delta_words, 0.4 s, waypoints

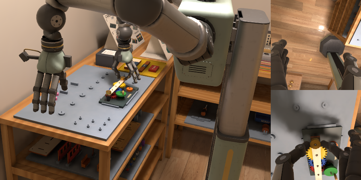R -20 726 1672, 2 100 -1, 94 -2 -33, 23, tips 0 -22 145, 23 80 145, 0 18 146, -23 78 145. L -209 480 931, 0 100 0, 21 0 98, 126, tips 0 76 145, 23 -74 147, 0 -74 147, -23 -74 147. Base. Camera 806, 3 43 90, 100 -6 0

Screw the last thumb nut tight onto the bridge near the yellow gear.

R right 0 tipaway 0 open 16t500494500i500518489m500508500r500517491 L right 0 tipaway 0 B500500500
